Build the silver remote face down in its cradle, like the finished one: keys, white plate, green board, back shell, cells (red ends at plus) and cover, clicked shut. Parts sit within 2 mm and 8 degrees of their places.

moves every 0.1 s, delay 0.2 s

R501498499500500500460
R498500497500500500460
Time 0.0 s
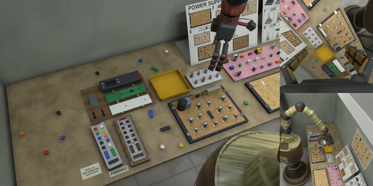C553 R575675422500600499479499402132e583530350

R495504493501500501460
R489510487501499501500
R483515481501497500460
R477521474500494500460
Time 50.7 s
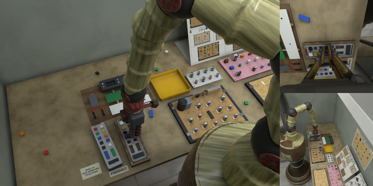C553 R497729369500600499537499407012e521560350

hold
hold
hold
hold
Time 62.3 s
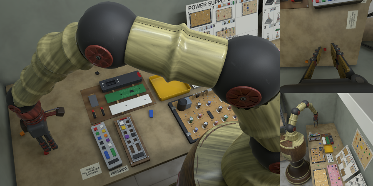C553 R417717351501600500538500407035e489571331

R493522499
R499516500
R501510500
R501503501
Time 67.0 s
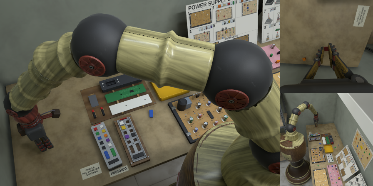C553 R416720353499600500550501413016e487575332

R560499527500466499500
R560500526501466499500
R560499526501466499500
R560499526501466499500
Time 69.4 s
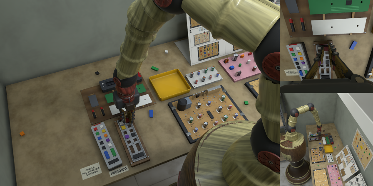C553 R490730385500600500593500537016e519563358

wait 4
R501498499
R502498499
hold
hold
hold
R501499498
R502500498
R502501498
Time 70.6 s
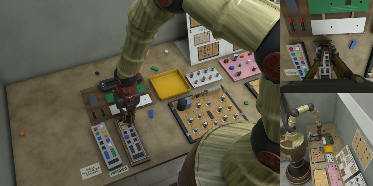C553 R490730385500600500593500537016e519563358

R501501499
R501501499
hold
hold
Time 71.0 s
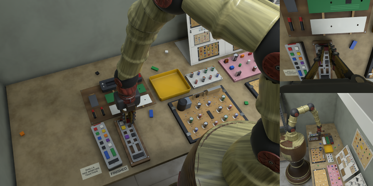C553 R491731384500600500593500537016e519563359

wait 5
R501498499500500500510
R501498499500500500507
hold
hold
hold
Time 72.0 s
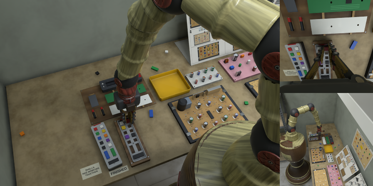C553 R491731385500600500593500537016e519564359

hold
R500498499500500500512
R500492499
R500484499e505492493
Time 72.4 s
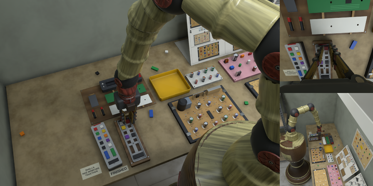C553 R491731384500600500593500537023e519564359

R496473498500501500500
R489466497500503500500
R472465496500507500500
R456471494500512500500
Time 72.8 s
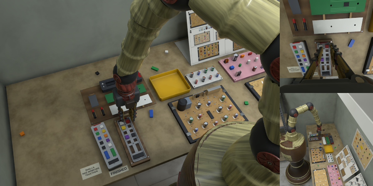C553 R490723384500600500593500536032e522560356

R444483493500517500500
R440493492499521500500
R439497491499522500500
R439497491500522501500
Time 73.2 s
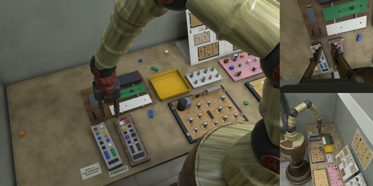C553 R470714382500600500599500516035e517555350

R439497491500523501500
R439498491500523501500
R439498492500523502500
R439498492500523502500
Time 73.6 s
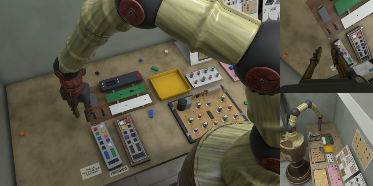C553 R444713379501600500599499483035e504562346

R439498492500523502500
R439498492500522501500
R439498492500522501500
R440499492500522501500
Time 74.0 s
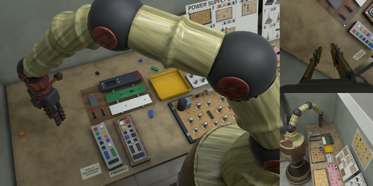C553 R417714376501600500587499451035e492573344

R445503492500519502500
R451509493500515502500
R463517495500511502500
R476524497500507502500
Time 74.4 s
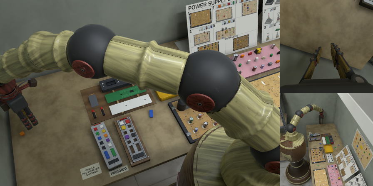C553 R392715372501600500569499428035e480590341

R488525499
R495522500500501501500
R500515500
R501509500
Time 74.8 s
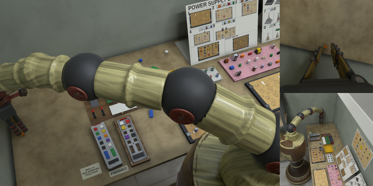C553 R382725371501600500562499422035e473609341

R502503500
hold
hold
hold
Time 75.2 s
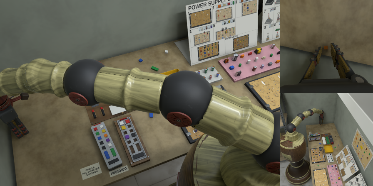C553 R382729371501600500562500422035e473614341

hold
hold
R502498500
hold
R503497501
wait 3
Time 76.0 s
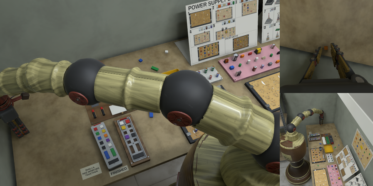C553 R382729372500600500562500422035e473614341

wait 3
R500504499500500501496
R498510498
R499514498500501500500
R500513499
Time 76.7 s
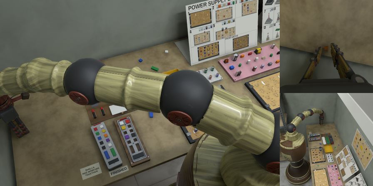C553 R382729372500600500562500422035e473614341

R502510499
R502505499
hold
R502499500
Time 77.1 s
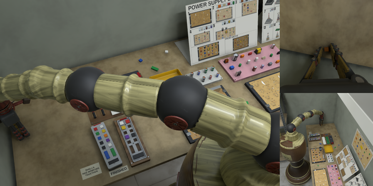C553 R381736371500600500562500421031e472621341

hold
hold
hold
R502495499
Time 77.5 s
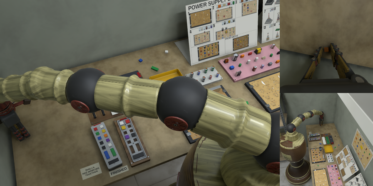C553 R381736371500600500562500421031e472622341

R502492499500500500481
R502492500
hold
hold
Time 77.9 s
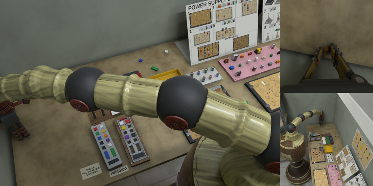C553 R381735371500600500562500421031e472621341

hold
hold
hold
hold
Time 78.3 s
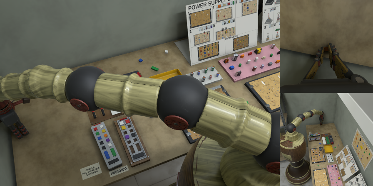C553 R381735371500600500562500421016e472620341

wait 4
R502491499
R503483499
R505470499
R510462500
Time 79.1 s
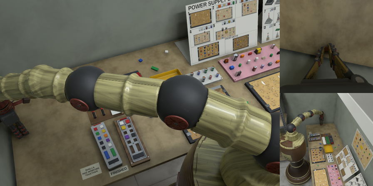C553 R381734371500600500562500421016e472619341

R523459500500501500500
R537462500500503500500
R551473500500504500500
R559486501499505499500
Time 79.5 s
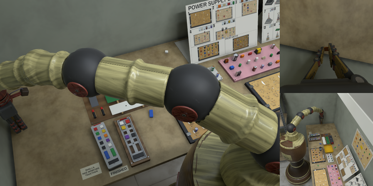C553 R386721371500600500561500421016e475602341

R564497501499505498500
R564499501500505498500
R564499500500505498500
R565499500500505499500
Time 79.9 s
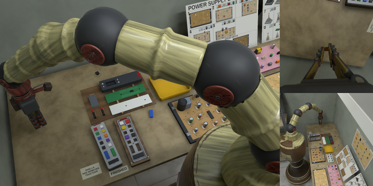C553 R409714371499600500556501417016e487578341

R564499500500505499500
R564499501500505499500
R564498501500505499500
R564499500499505499500
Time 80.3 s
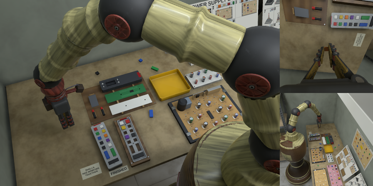C553 R436714371499600500549501413016e500564342

R564499500500505499500
R563500500500505499500
R559503500500505499500
R553509500500504498500
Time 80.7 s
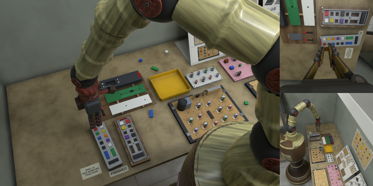C553 R463714372499600500543500410016e512555343

R541518500
R528526500500501499500
R516527500
R508523500501501500500
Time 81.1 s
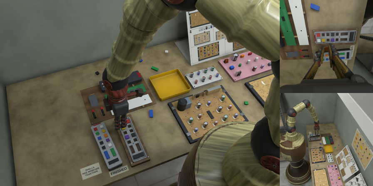C553 R485718372500600500538500407016e520553347

R503516500
R502510499
R501503499
hold
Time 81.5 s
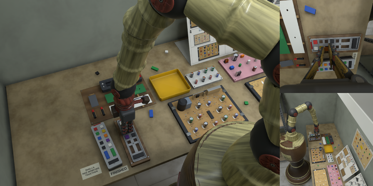C553 R489728372500600500537500407016e517560351

R500498499
hold
hold
hold
hold
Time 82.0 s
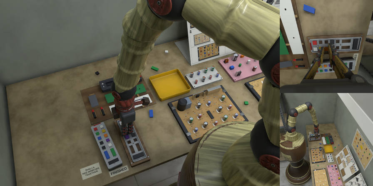C553 R489730372500600500537500407016e517561351

hold
R499499499
hold
hold
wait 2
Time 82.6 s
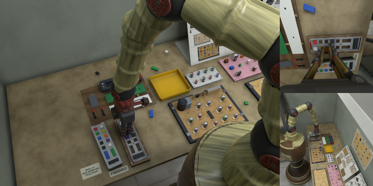C553 R489730372500600500537500407016e517562351

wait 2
R501499499
R502499499
R502500499
R501501499
R501501499
R501500499
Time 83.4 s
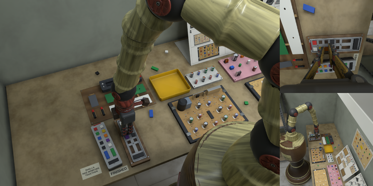C553 R489730372500600500537500407016e517562351

R501500499
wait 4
R501499499
R501498499500500500510
R501498499500500500507
hold
hold
hold
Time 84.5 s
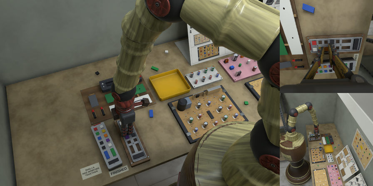C553 R489731371500600500537500407016e516562351

hold
R500498499500500500510
R500492499
R501484501
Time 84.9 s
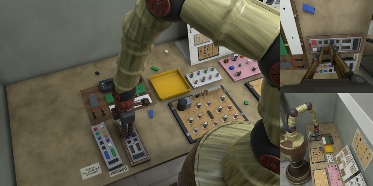C553 R489731371500600500537500407023e516562351

R503473505500501501500
R506467512500502500500
R511468527500506500500
R517475543500510500500
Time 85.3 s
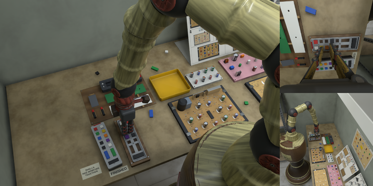C553 R489725372500600500536500407028e519557350

R520485554500514500500
R522494558500517499500
R523499559500518499500
R523499559500518499500
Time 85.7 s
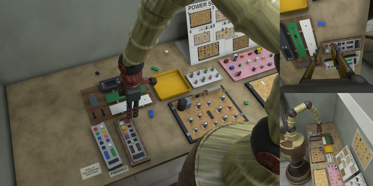C553 R495714388499600500524500403035e529551355

R523498559501518499500
R523498559501518499500
R523499559501518500500
R523499559501518500500
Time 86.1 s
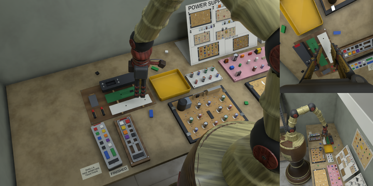C553 R504714413500600499498499400035e535555368

R523499559501518499500
R522499558501517499500
R521502554501515500500
R519506548502513500500
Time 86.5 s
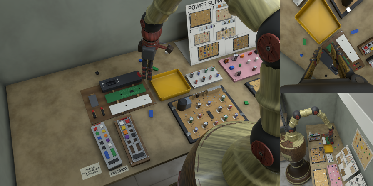C553 R514714439500600499472499404035e542562381

R515515537502509500500
R511522526501506499500
R506525514501503499500
R503522506
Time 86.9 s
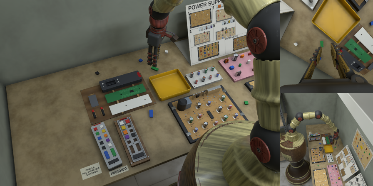C553 R521718460499600499454499411035e546572392

R501516501
R501509499
R501503499
hold
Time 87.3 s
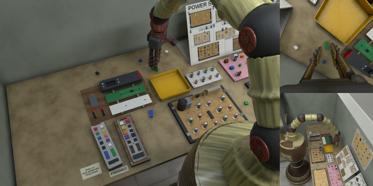C553 R523728464500600499452500412035e546581396

hold
hold
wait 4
R500504498500501500496
R500510498
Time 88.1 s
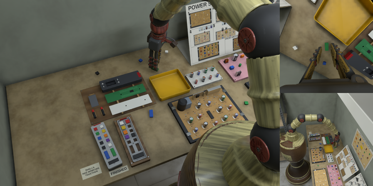C553 R523729464500600500452500412035e546581397

R501514498
R501513499
R501510499
R500505499
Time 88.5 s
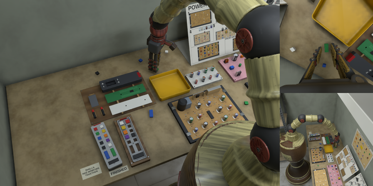C553 R523734464501600500451500413034e545585398

hold
hold
hold
R501500499
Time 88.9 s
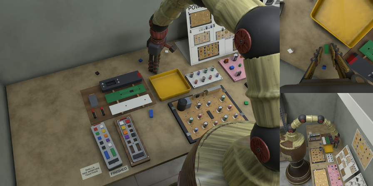C553 R523736464500600500451500413030e545587398

hold
hold
R501496499
R501492499500500501482
R500492499
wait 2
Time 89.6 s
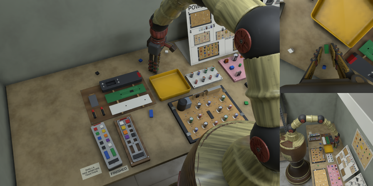C553 R523735464500600500451500413031e545586398

hold
R501498499
hold
hold
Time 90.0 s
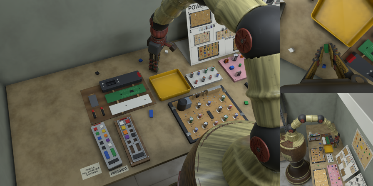C553 R523734464500600500451499413017e545586398

hold
R501498499501500500496
hold
hold
R500498499
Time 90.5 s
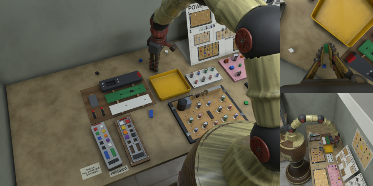C553 R523734464500600500451500413016e546585398

hold
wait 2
R501491499
R501482498
R500469495500501500500
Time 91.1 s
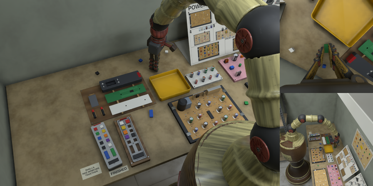C553 R523734464500600500451500413016e545585398

R498461489499502500500
R494457475499504500500
R491462458499506499500
R488475445500509499500
